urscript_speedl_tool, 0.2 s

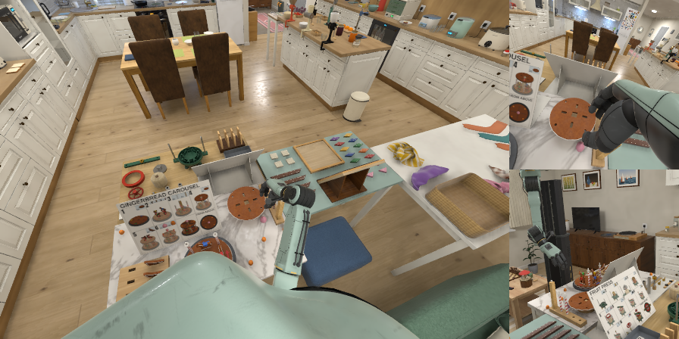R 49 764 462, -32 95 -2, -13 -3 99, 42, tips 20 26 148, 31 87 149, 8 87 150, -14 49 80. Base. Head 54 50. Camera 1038, 0 77 64, 100 0 0

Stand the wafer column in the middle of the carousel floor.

speedl(in_tool([-0.198, 0.060, -0.030, 0.20, 0.25, -0.46]), a=5)
rq_move(163)
set_thumb([0.000, 0.000, 0.000])
set_index([0.000, 0.000, 0.000])
set_middle([0.000, 0.000, 0.000])
set_ring([0.000, 0.000, 0.000])
set_base([0.000, 0.000, 0.00])
set_head([0.00, 0.00])
